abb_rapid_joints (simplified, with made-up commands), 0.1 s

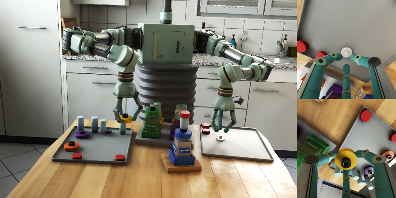R joints 93 47 -101 99 -119 97 -56, 490 -264 124, 1 0 -100, -20 -98 0, 51, tips 0 -34 146, 29 16 146, -29 16 146. L joints 70 33 -78 98 -143 113 71, 483 152 59, 1 0 -100, 71 70 0, 25, tips 0 21 146, 18 -10 147, -18 -10 146. Torso joints 334. Base. Camera 1587 -380 525, -94 18 -28, 18 98 4
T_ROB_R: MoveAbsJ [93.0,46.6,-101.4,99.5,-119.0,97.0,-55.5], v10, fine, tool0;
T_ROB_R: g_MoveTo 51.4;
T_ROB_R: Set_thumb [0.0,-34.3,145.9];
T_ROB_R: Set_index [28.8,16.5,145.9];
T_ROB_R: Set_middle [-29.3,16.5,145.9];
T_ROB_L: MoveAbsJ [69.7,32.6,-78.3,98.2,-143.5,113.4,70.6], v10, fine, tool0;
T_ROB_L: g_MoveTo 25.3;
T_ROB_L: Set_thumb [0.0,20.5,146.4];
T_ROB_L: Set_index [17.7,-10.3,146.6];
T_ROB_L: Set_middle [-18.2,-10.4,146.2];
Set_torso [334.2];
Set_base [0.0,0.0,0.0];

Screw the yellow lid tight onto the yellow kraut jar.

T_ROB_R: MoveAbsJ [99.9,44.7,-102.6,111.1,-115.4,99.2,-75.4], v500, fine, tool0;
T_ROB_R: g_MoveTo 35.9;
T_ROB_R: Set_thumb [0.0,-17.9,140.7];
T_ROB_R: Set_index [7.8,4.6,136.9];
T_ROB_R: Set_middle [-8.2,5.4,137.8];
T_ROB_L: MoveAbsJ [69.7,32.7,-78.3,98.1,-143.6,113.3,70.6], v20, fine, tool0;
T_ROB_L: g_MoveTo 25.4;
T_ROB_L: Set_thumb [0.0,20.6,146.4];
T_ROB_L: Set_index [17.9,-10.3,146.6];
T_ROB_L: Set_middle [-18.4,-10.4,146.2];
Set_base [0.1,0.0,0.0];
